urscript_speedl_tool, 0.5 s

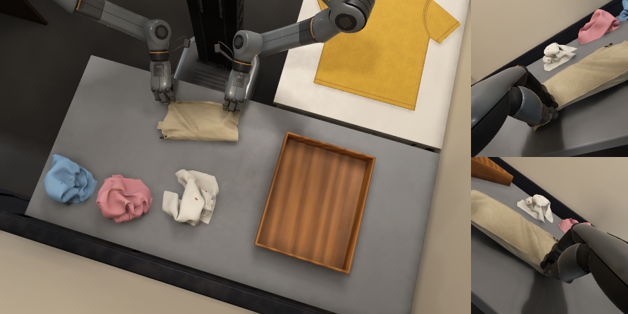R -222 1135 441, 9 94 -34, -9 -33 -94, 0, tips 14 43 123, 23 46 123, 6 51 127, -13 48 121. L -29 1137 413, -20 93 -31, 8 34 94, 0, tips 17 -39 124, 24 -51 125, 6 -47 125, -13 -48 121. Base. Camera 1165, 0 98 20, 100 0 0

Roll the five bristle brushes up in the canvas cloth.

speedl(in_tool([-0.002, -0.002, 0.014, -0.01, 0.00, -0.01]), a=5) # right
rq_move(255) # right
set_thumb([0.000, 0.000, 0.000]) # right
set_index([0.000, 0.000, 0.000]) # right
set_middle([0.000, 0.000, 0.000]) # right
set_ring([0.000, 0.000, 0.000]) # right
speedl(in_tool([-0.002, 0.001, 0.016, 0.01, 0.00, 0.00]), a=5) # left
rq_move(255) # left
set_thumb([0.000, 0.000, 0.000]) # left
set_index([0.000, 0.000, 0.000]) # left
set_middle([0.000, 0.000, 0.000]) # left
set_ring([0.000, 0.000, 0.000]) # left
set_base([0.000, 0.000, 0.000])
